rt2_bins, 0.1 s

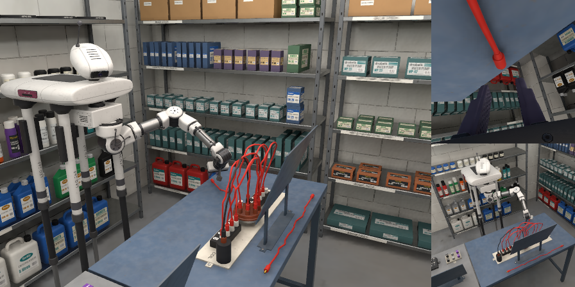R 613 366 61, -52 49 -70, -69 -72 1, 32. Base. Camera 1479 -1237 835, -45 84 -31, 88 47 -1

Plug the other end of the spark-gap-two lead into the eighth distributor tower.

0 128 128 127 128 128 128 181 128 128 128
